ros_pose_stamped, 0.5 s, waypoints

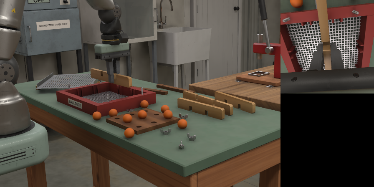R 447 59 101, 0 0 -100, -100 2 0, 11. Base. Camera -273 -1049 369, 58 78 -24, 79 -61 -5
pose: {position: {x: 0.4467, y: 0.0587, z: 0.1015}, orientation: {x: -0.700, y: 0.714, z: 0.000, w: 0.001}}
gripper: {position: 0.0113}
base: {forward: 0.0000, left: 0.0000, turn_left: 0.000}

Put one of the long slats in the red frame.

pose: {position: {x: 0.4215, y: 0.1167, z: 0.0636}, orientation: {x: -0.703, y: 0.711, z: 0.000, w: 0.000}}
gripper: {position: 0.0002}
